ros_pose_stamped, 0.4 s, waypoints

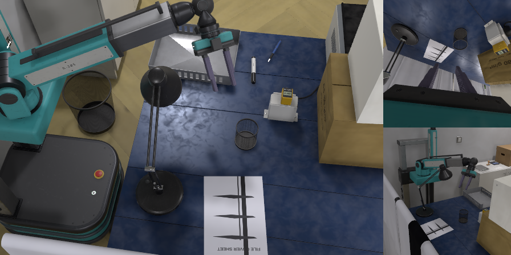R 776 79 285, 35 -61 -71, 87 50 0, 55. Camera 849 -904 1580, -10 52 -85, 99 15 -2
pose: {position: {x: 0.7757, y: 0.0788, z: 0.2848}, orientation: {x: 0.463, y: 0.799, z: -0.192, w: 0.332}}
gripper: {position: 0.0546}

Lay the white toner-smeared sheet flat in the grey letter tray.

pose: {position: {x: 0.7761, y: 0.0789, z: 0.1808}, orientation: {x: 0.463, y: 0.799, z: -0.192, w: 0.332}}
